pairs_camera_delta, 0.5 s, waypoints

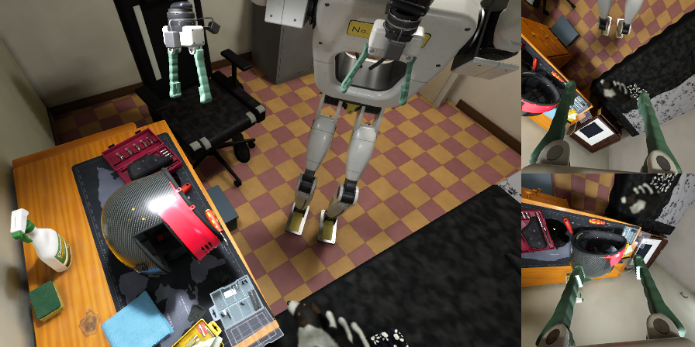R -183 -205 821, 2 90 43, 81 24 -54, 100. L 273 -196 763, -4 60 80, 96 25 -13, 124. Camera 1022, 4 -60 -80

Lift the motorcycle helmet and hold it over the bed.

R: position x=-9 y=+72 z=+26 rotation rx=-22.3 ry=+21.9 rz=+5.6 | L: position x=-1 y=+0 z=+0 rotation rx=+0.0 ry=+0.1 rz=-0.1
